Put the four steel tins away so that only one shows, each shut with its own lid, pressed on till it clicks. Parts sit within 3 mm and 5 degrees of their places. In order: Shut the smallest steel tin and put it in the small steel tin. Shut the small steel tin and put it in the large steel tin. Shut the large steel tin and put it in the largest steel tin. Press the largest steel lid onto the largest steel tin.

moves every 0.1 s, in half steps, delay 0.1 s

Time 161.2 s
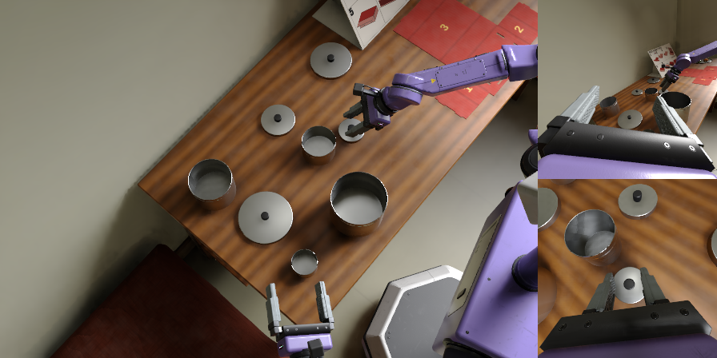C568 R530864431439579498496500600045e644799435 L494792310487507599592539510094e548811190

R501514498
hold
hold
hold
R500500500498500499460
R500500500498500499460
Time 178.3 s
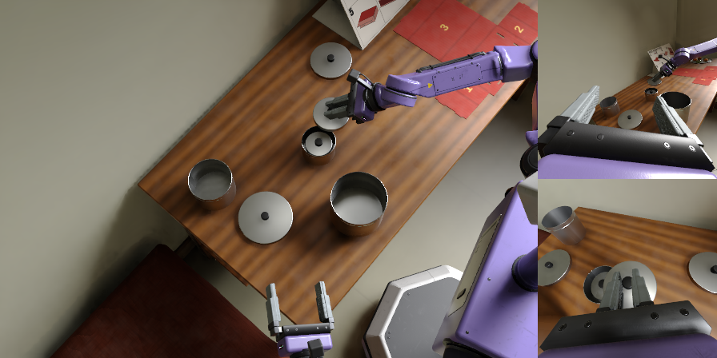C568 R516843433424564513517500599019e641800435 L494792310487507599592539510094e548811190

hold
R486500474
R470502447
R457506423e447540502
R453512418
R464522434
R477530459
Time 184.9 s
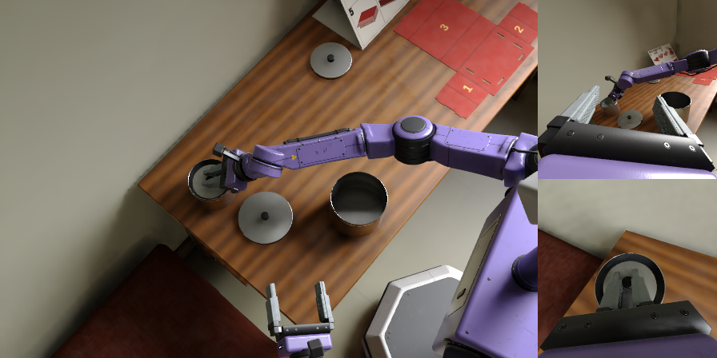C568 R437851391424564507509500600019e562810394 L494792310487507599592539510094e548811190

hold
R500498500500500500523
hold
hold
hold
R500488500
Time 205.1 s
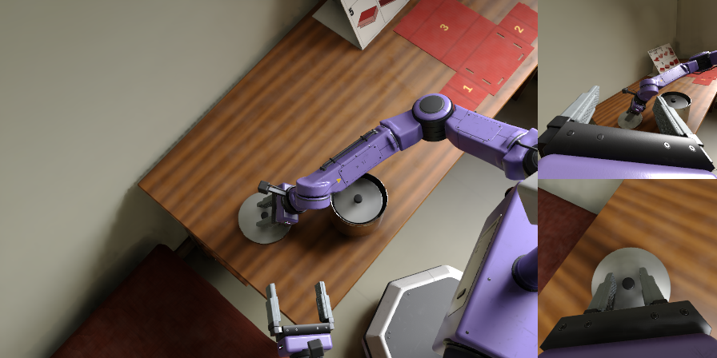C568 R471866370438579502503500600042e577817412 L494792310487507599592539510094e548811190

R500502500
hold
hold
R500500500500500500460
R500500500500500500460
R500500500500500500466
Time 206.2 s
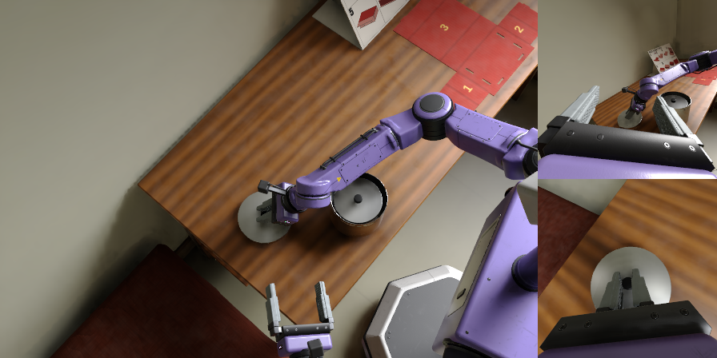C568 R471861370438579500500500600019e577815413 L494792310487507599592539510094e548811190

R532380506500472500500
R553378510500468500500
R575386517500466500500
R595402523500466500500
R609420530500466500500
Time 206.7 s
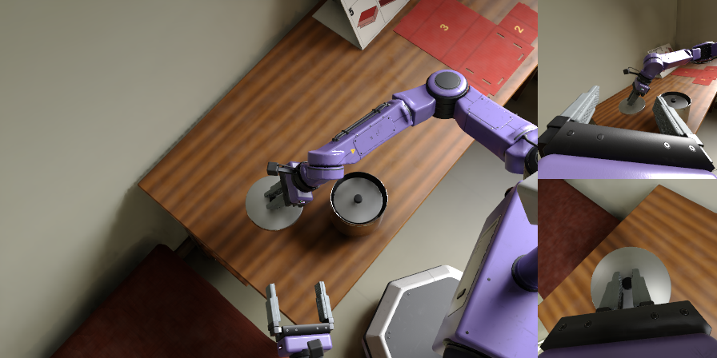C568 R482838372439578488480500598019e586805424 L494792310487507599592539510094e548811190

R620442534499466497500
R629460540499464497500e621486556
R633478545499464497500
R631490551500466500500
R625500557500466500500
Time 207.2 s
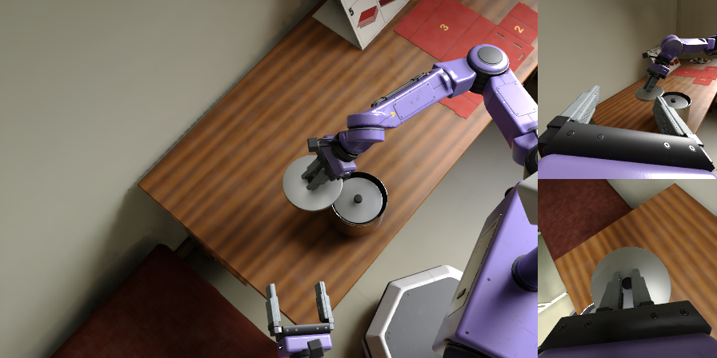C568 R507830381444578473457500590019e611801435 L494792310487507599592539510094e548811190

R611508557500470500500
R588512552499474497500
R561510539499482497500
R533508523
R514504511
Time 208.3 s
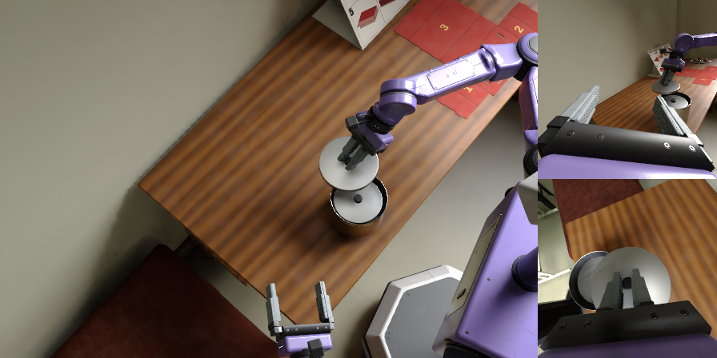C568 R525832390450579464442500582019e631798437 L494792310487507599592539510094e548811190

R509500470
R518500438
R526504407
R530510398
R525522416e481520497
R518530443
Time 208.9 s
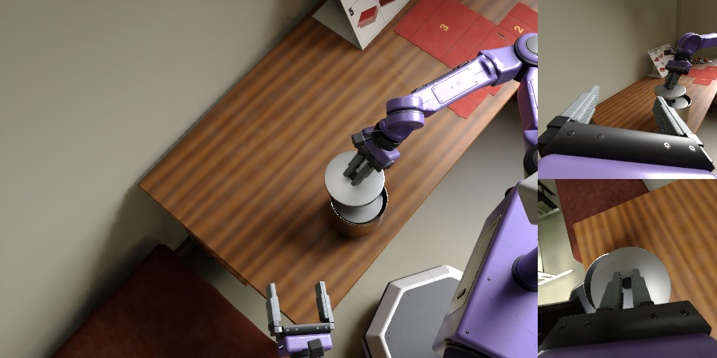C568 R529833376450579464442500582019e629799437 L494792310487507599592539510094e548811190

R509534470
R506534487
R502530497
R500526500
R500518500
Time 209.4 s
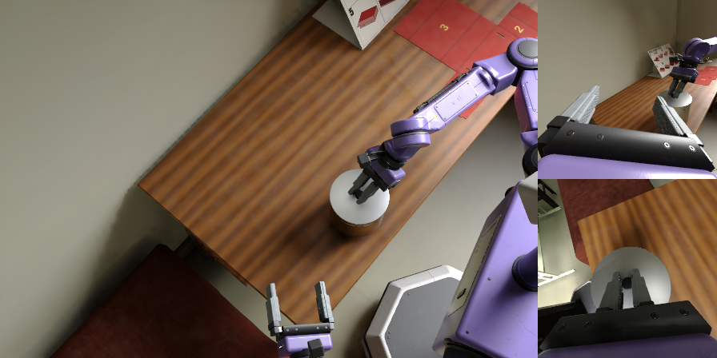C568 R530840371450579464442500581019e628802437 L494792310487507599592539510094e548811190

hold
hold
hold
R502514501
R502520501
R502524501
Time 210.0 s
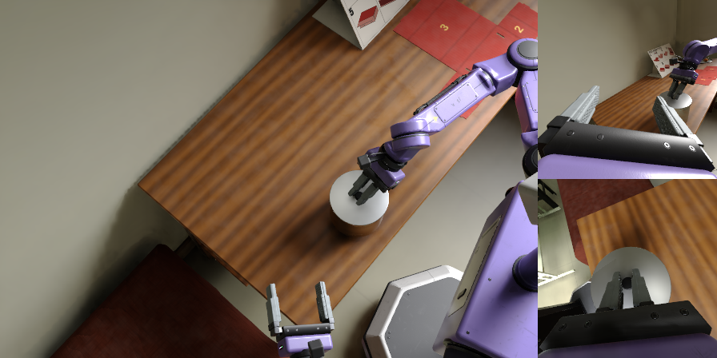C568 R530840371449578464442500581019e629802437 L494792310487507599592539510094e548811190

R500526500
R500526500
hold
hold
R500516500
R500504500
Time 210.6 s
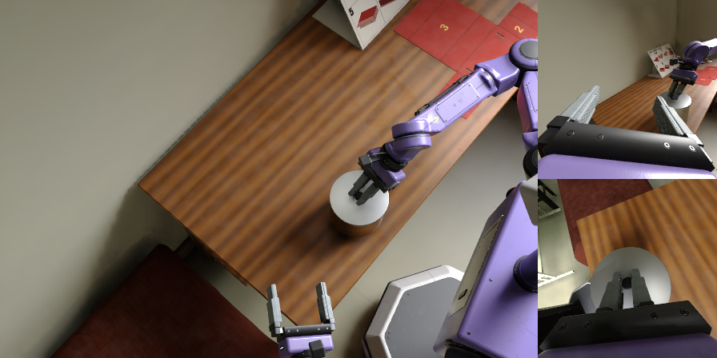C568 R531841371448577464442499581019e629802437 L494792310487507599592539510094e548811190

R500492500
R500480500
R500472500
R500466500
R501474498
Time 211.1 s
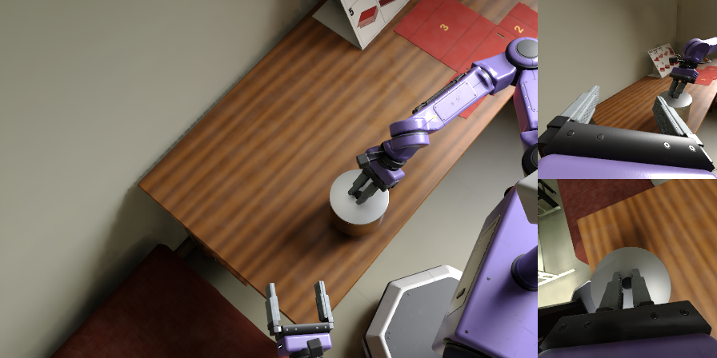C568 R530838371450579464442501582019e628801437 L494792310487507599592539510094e548811190

hold
R502488501
hold
hold
R503494499
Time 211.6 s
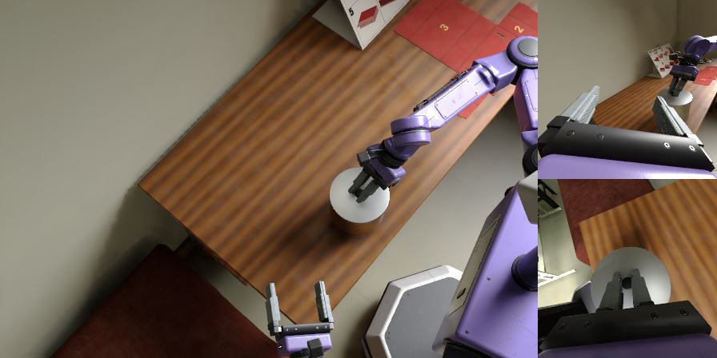C568 R530836371450579464442500582019e628801437 L494792310487507599592539510094e548811190

hold
hold
R503508499
R503518499
R503522499
R502518501
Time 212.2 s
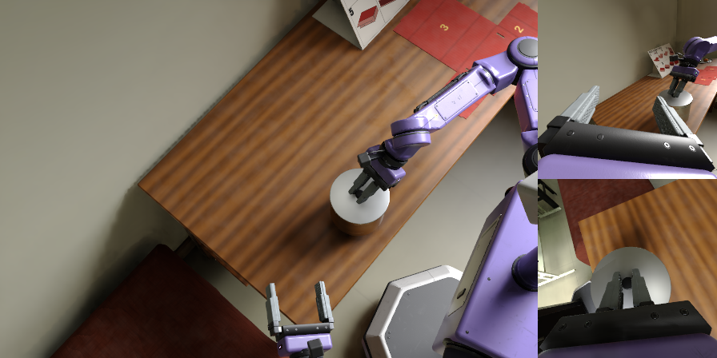C568 R531839371450579464442500582019e628801437 L494792310487507599592539510094e548811190

R502510501
R502506501
hold
hold
R501496498
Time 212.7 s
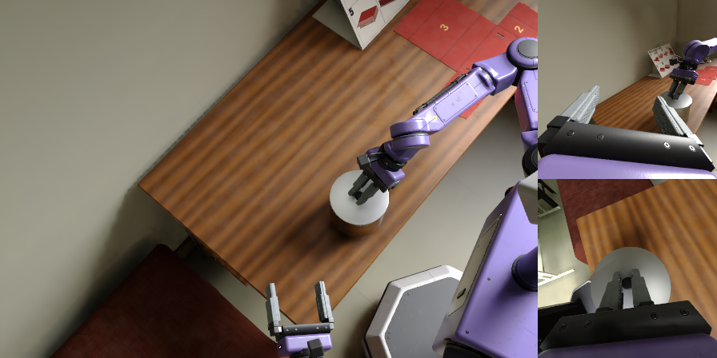C568 R531840371450579464442500582019e628802437 L494792310487507599592539510094e548811190

hold
hold
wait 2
R500500500500500500540
R500500500500500500540
R502502501500500500536
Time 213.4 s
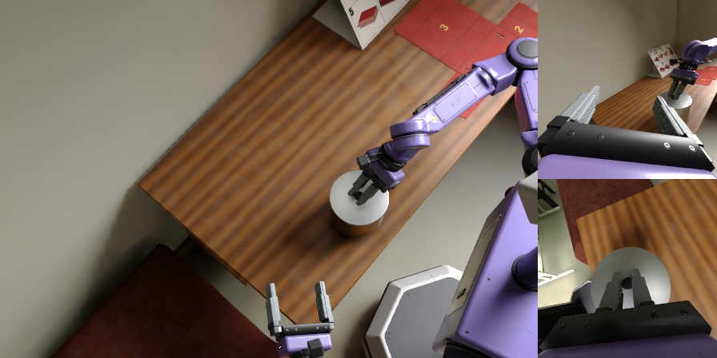C568 R530840371450579464442500582049e628802437 L494792310487507599592539510094e548811190

hold
hold
hold
R503486499
R506464502
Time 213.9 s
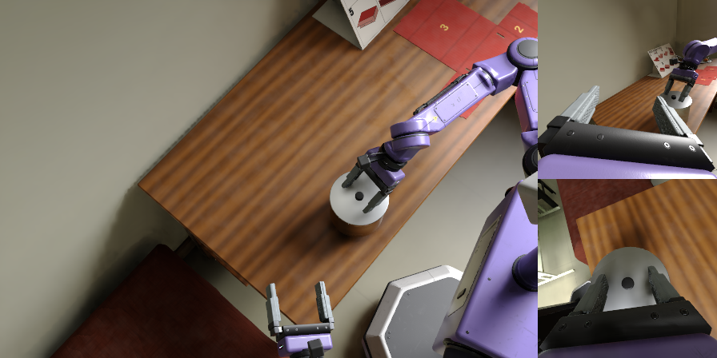C568 R531840371450579464442500582070e628802437 L494792310487507599592539510094e548811190

R515434510
R528412520
R541398529e548462500
R549398534
R551408535
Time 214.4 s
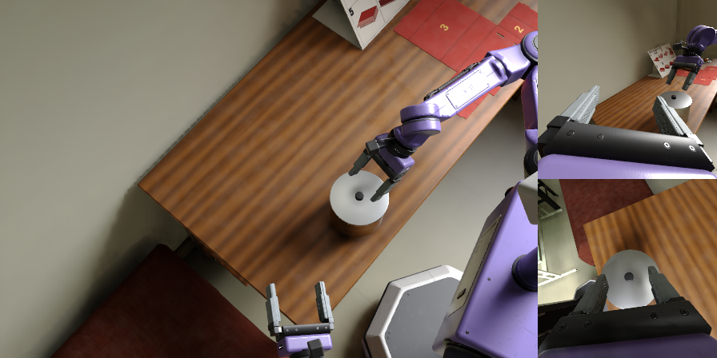C568 R536823375449579465442500582070e635795437 L494792310487507599592539510094e548811190

R545426529
R534448522
R519470512
hold
hold
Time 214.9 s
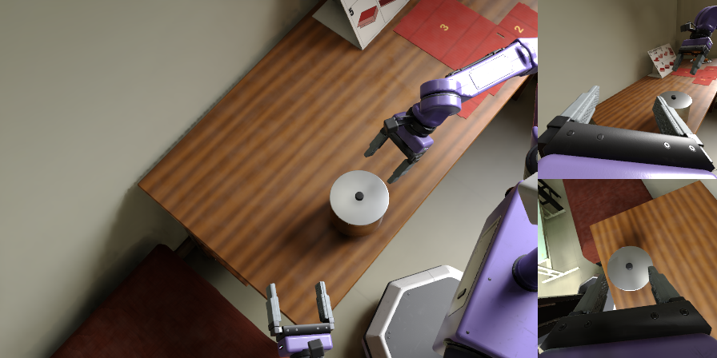C568 R543813379449579464442500582070e643790436 L494792310487507599592539510094e548811190

hold
hold
hold
hold
hold
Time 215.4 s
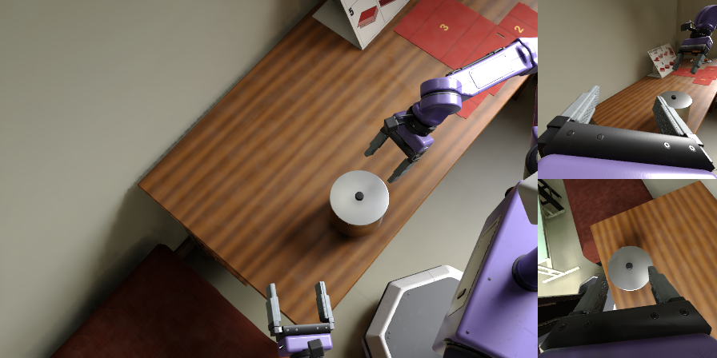C568 R543813379450579464442500582070e643790436 L494792310487507599592539510094e548811190

hold
hold
hold
hold
hold
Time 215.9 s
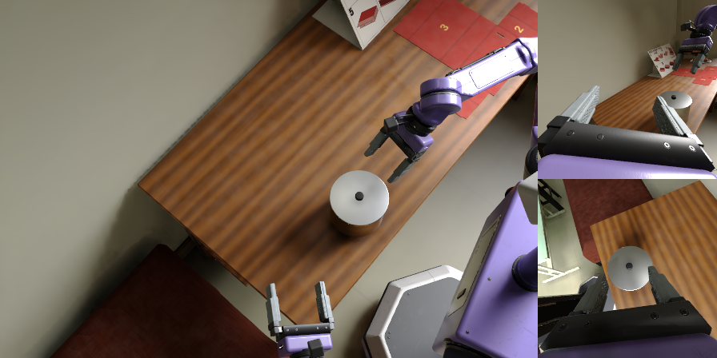C568 R543813380450579464442500582070e643790436 L494792310487507599592539510094e548811190

done
